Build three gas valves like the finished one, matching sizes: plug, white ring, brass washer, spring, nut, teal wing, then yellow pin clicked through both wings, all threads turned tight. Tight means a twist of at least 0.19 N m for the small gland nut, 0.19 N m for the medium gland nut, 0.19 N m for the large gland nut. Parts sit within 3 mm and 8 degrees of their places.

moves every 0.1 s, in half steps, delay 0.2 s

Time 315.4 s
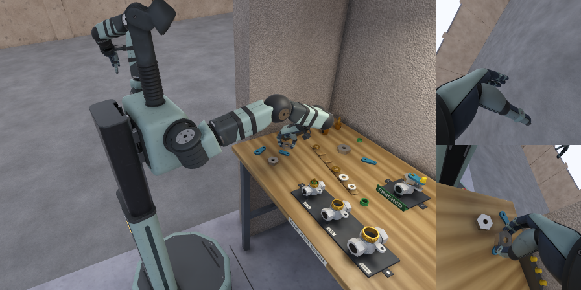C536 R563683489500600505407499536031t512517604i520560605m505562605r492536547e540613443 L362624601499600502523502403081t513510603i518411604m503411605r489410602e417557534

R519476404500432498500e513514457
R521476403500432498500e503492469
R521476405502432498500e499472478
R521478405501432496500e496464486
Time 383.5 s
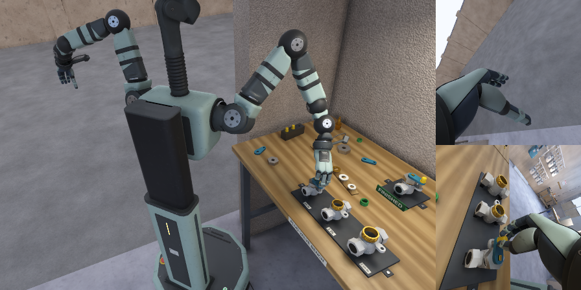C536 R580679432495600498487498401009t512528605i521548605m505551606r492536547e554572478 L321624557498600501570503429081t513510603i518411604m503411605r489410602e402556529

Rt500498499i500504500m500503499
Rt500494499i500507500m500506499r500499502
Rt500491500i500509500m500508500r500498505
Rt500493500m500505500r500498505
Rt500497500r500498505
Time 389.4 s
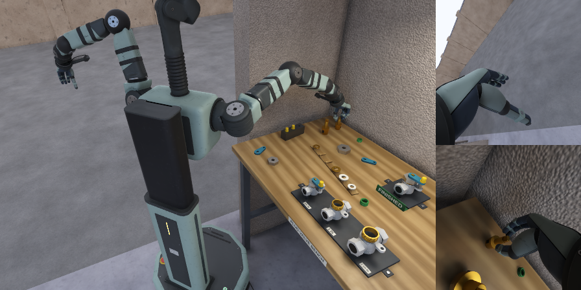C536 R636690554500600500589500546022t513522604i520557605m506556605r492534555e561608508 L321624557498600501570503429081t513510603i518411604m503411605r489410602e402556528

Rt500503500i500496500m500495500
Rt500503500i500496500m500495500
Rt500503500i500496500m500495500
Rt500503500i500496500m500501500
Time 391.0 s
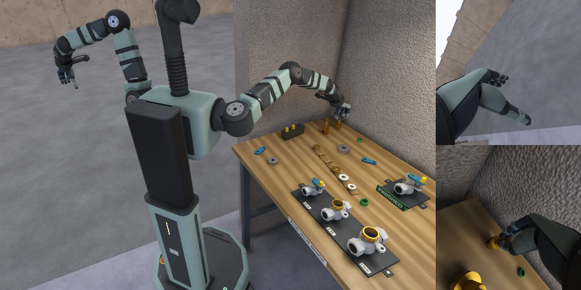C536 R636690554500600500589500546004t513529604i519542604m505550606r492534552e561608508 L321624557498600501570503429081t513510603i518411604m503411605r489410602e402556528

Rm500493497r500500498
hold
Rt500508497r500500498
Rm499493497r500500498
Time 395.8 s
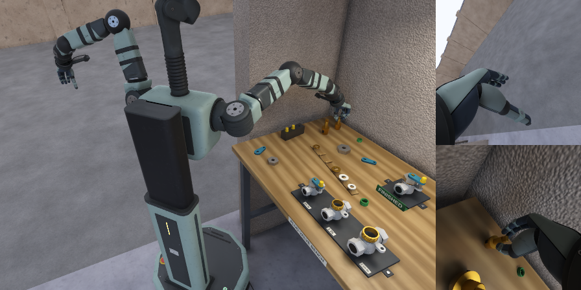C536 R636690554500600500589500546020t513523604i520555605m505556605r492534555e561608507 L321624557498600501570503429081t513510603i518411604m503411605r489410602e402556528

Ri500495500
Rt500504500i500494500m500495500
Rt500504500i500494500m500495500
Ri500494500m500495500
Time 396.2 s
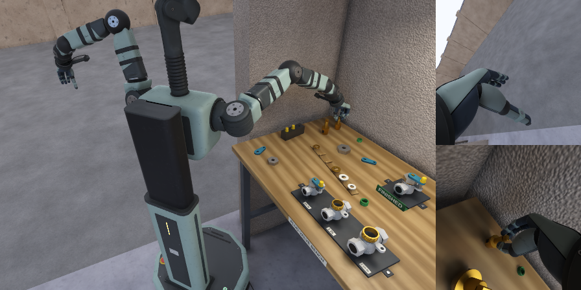C536 R636690554500600500589500546012t513526604i520550606m505551605r492534555e561607507 L321624557498600501570503429081t513510603i518411604m503411605r489410602e402556528

Rt500500501i500498499m500499499
Rt500504499i499497499m500498499
Rt501510497i499496498m500497498r500500498
Rt502514495i499494498m500495498
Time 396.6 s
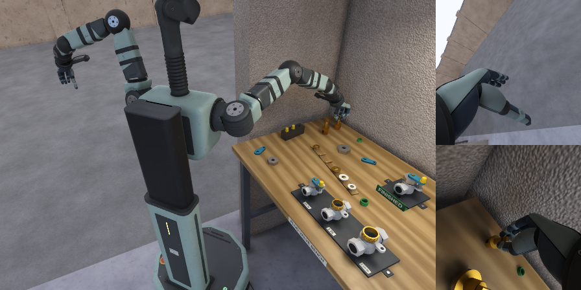C536 R636690554500600500589500546008t513527605i520547606m505549605r492534555e561607507 L321624557498600501570503429081t513510603i518411604m503411605r489410602e402556528

Rr500500497
Rt501512496i499492497m500493497
Rr500500498
Rr500500498
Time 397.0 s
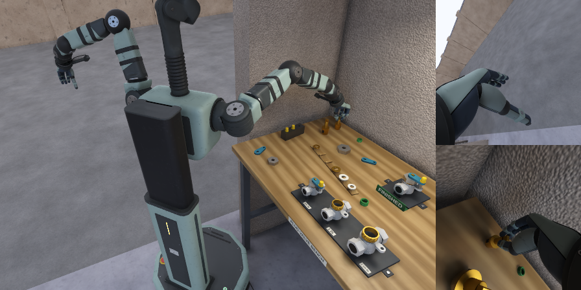C536 R636690554500600500589500546006t513529604i521546605m505549605r492534552e561607507 L321624557498600501570503429081t513510603i518411604m503411605r489410602e402556528

Ri498494498m499492497r500500498
hold
Rr500500498
hold
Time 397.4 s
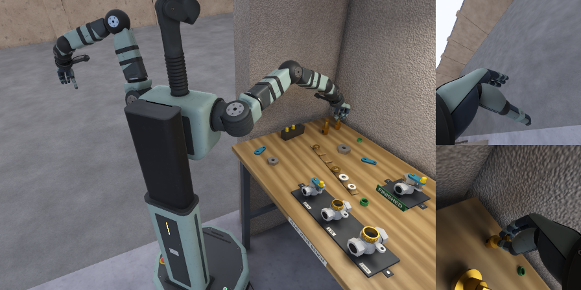C536 R636690554500600500589500546005t513529604i521546605m505549605r492534550e561607507 L321624557498600501570503429081t513510603i518411604m503411605r489410602e402556528

hold
R500496498m500493497r500501498
R500488498
R498468498
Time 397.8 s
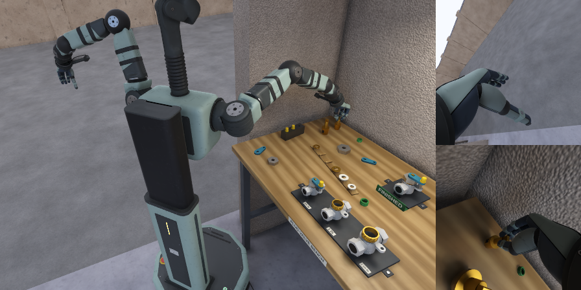C536 R636690554500600500589500546005t513529604i521546605m505549606r492534548e561607507 L321624557498600501570503429081t513510603i518411604m503411605r489410602e402556528

R498446498
R497434496r500501499e486466498
R497436496
R498460498
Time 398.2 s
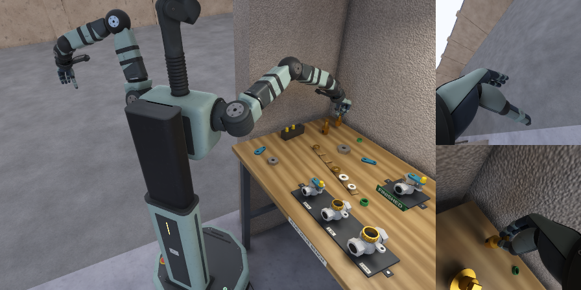C536 R636680553500600500589500546005t513529604i521546605m505549606r492535547e559601507 L321624557498600501570503429081t513510603i518411604m503411605r489410602e402556528

hold
hold
R500498498
B500500499
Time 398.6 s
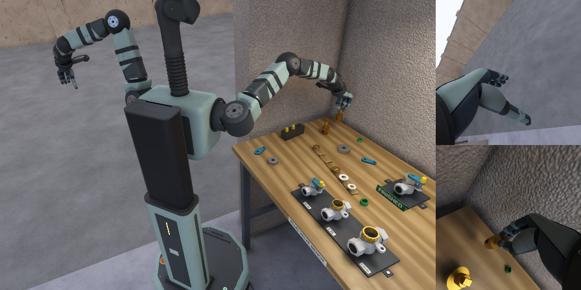C536 R636677554500600500589500546005t513529604i521546605m505549606r492536547e558599506 L321624557498600501570503429081t513510603i518411604m503411605r489410602e402556528

B497499491
B491498476
B485497458
B480496444
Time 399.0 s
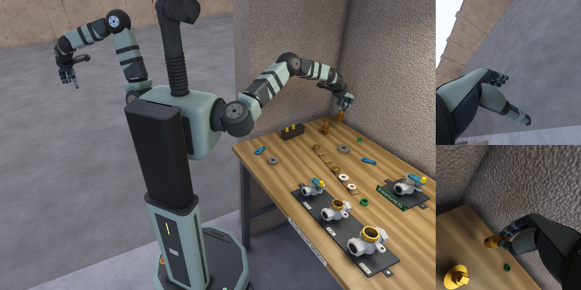C536 R638677547500600500590500544005t513529604i521546605m505549606r492536547e559599502 L324625560498600501568502427081t513510603i518411604m503411605r489410602e404556528

R499496492502500500500 B477495436
B475495433
B476496435
B479496442
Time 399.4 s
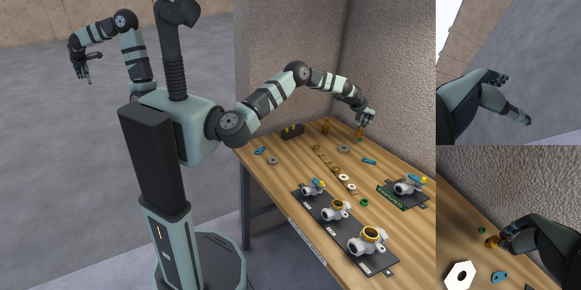C536 R646676502500600500596500526005t513529604i521546605m505549606r492536547e560598473 L339624572498600502554503416081t513510603i518411604m503411605r489410602e412556527

B484497453
B489498468
B495499485
R498496502
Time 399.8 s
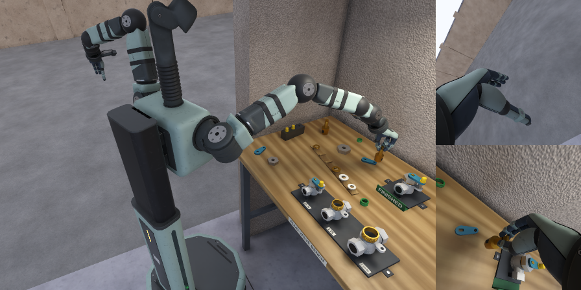C536 R647677466500600501599500512005t513529604i521546605m505549606r492536547e557599450 L354624580498600502540503409081t513510603i518411604m503411605r489410602e419556525

hold
hold
hold
hold
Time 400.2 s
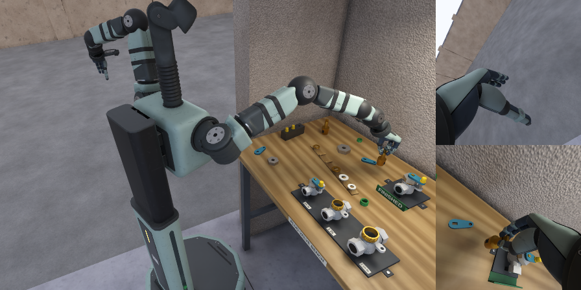C536 R647677467500600500599500512005t513529604i521546605m505549606r492536547e557599450 L354624581498600502540502409081t513510603i518411604m503411605r489410602e419556525

hold
hold
hold
R479492481500516500500
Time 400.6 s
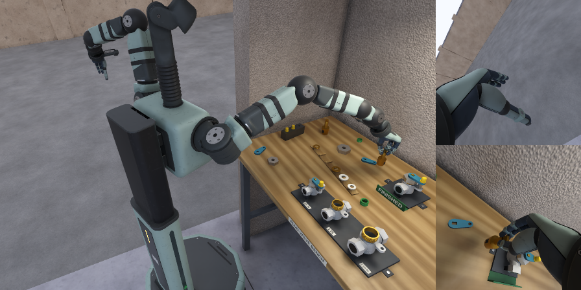C536 R647676466500600500599500512005t513529604i521546605m505549606r492536547e557599449 L354624580498600502540503409081t513510603i518411604m503411605r489410602e419556525

R457484460500534500500
R434476444500550500500
R423472433500560500500
R417472426500566502500
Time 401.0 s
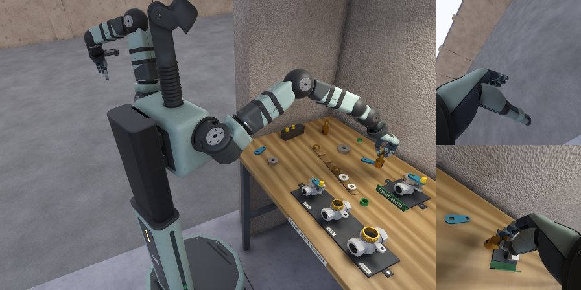C536 R637674458500600500599500485005t513529604i521546605m505549606r492536547e552590452 L354624580498600502540503409081t513510603i518411604m503411605r489410602e419556525

R417474426500568502500
R419478426500568502500
R419478426498570502500
R417478424498570502500
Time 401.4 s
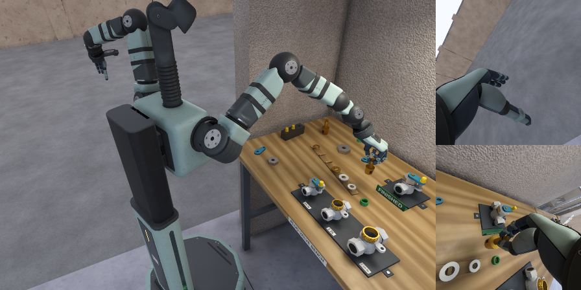C536 R622669444500600501583501445005t513529604i521546605m505549606r492536547e542579454 L354624580498600502540503409081t513510603i518411604m503411605r489410602e419556525

R417478426498568502500
R417482426500568502500
R420484428500568502500e484482490
R427488433498562502500
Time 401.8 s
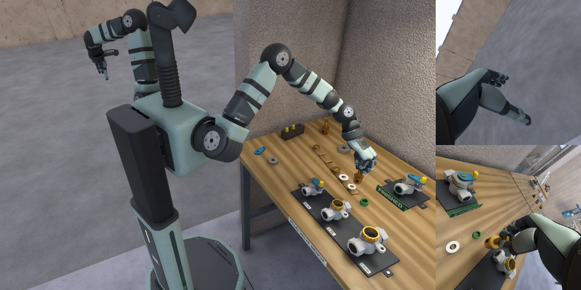C536 R603664426499600501541501409005t513529604i521546605m505549606r492536547e536573452 L353624580498600502540503409081t513510603i518411604m503411605r489410602e419556525

R434492440498554502500
R446500452498544502500
R460508464498534502500
R478516479500518502500
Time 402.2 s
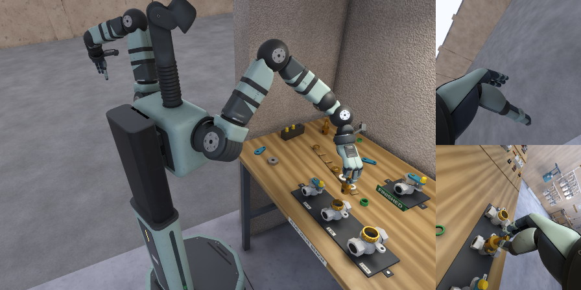C536 R591663415498600500504500400005t513529604i521546605m505549606r492536547e534570449 L354624580498600502540503409081t513510603i518411604m503411605r489410602e419556525

R493520493
R498514498500500500500
hold
hold
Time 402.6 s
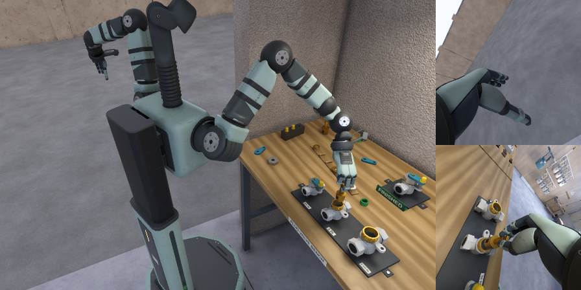C536 R589667413497600500499500400005t513529604i521546605m505549606r492536547e536571448 L354624580498600502540503409081t513510603i518411604m503411605r489410602e419556525

hold
Rt500512496m500492496r500501500
hold
hold
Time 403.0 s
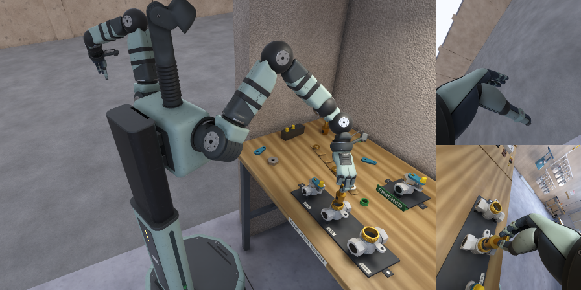C536 R589667413497600500499500400005t513529604i521546605m505549606r492536547e536571448 L354624580498600502540503409081t513510603i518411604m503411605r489410602e419556525

R497506496
R495512495
R495518495
R498516498
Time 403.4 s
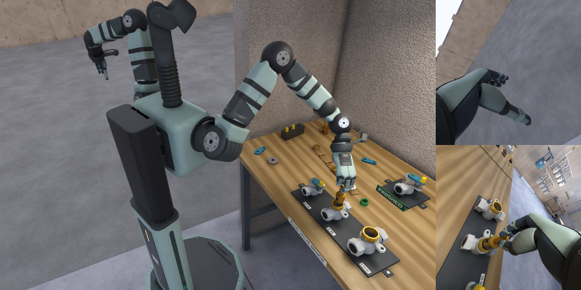C536 R588668413497600500499500400005t513529604i521546605m505549606r492537547e537572447 L354624580498600502540503409081t513510603i518411604m503411605r489410602e419556525

R498510498
hold
hold
hold
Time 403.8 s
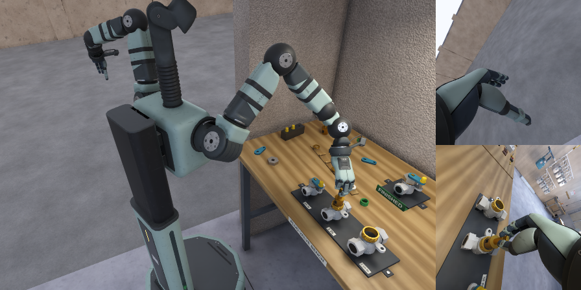C536 R588671412497600500499500400005t513529604i520546605m505549606r492537547e539573447 L354624580498600502540503409081t513510603i518411604m503411605r489410602e419556525

hold
R500502498 L498504498
R500516498e500520502 L498518498e500518500
R500532500e500536502 L500534498e502536500
R498542500e500546502 L500544498e502544500
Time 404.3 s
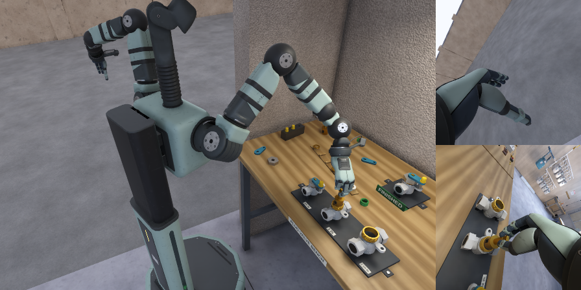C536 R588673412498600500499500400005t513529604i520546605m505549606r492537547e539574447 L353626580498600502540503409081t513510603i518411604m503411605r489410602e419557525

R500544500e502544500 L500544498e500544502
R498538498e498542500 L498540498e502542500
R498522498e496528501 L498524498e502532498
hold
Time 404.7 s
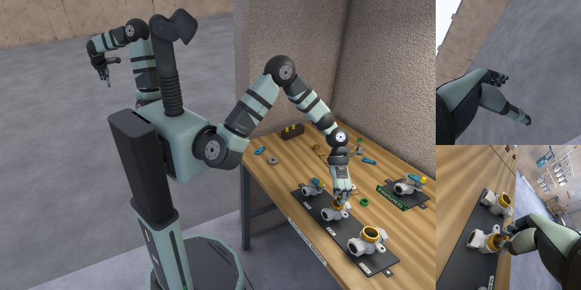C536 R588683413497600500499500400005t513529604i520546605m505549606r492537547e539583447 L354636580498600502540502409081t513510603i518411604m503411605r489410602e419567526

hold
R500498498
hold
hold
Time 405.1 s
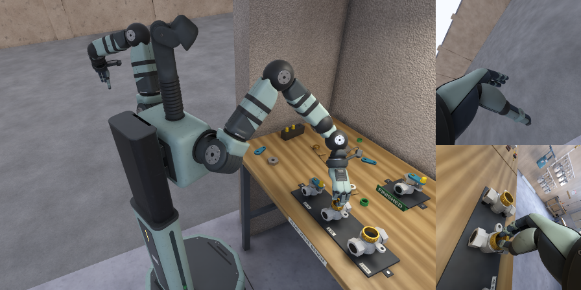C536 R588683413497600500499500400005t513529604i520546605m505549606r492537547e538585447 L354636580498600502540503409081t513510603i518411604m503411605r489410602e419568525

R498500498t500506498i499497499m500496498
Rt500501500i500500501m500499500
Rt500499500i500501500m500501500
hold
